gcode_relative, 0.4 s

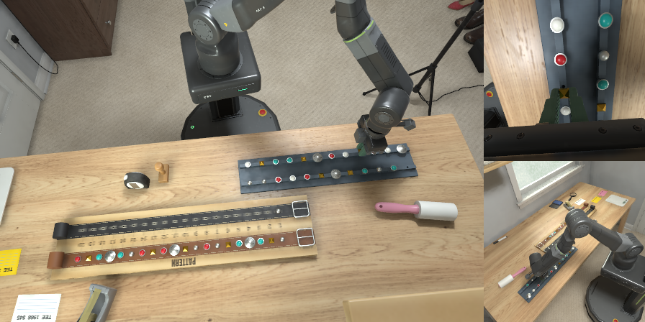R 499 377 53, 0 0 -100, 99 -12 0, 14. Base. Camera 870 -47 928, -43 5 -90, 21 98 -5

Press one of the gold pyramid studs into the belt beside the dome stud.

G91 G1 X24.0 Y-65.1 Z32.7 A0.0 B0.0 C0.0 S0.3
